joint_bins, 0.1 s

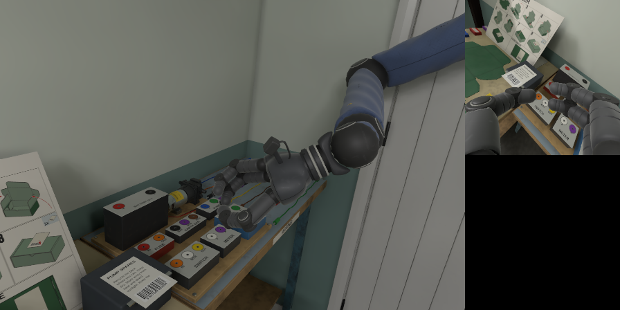R joints 55 29 -92 108 14 -74 148, 830 36 1021, 84 7 -54, 24 -94 25, 20, tips 0 -22 158, 15 21 160, -15 21 160. Torso joints 932. Base. Camera 742 553 1304, 13 -94 -33, -98 -16 8

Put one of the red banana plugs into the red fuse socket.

122 127 133 127 144 120 126 34 128 128 128 128 128 128 128 128 128 128 128 128 128
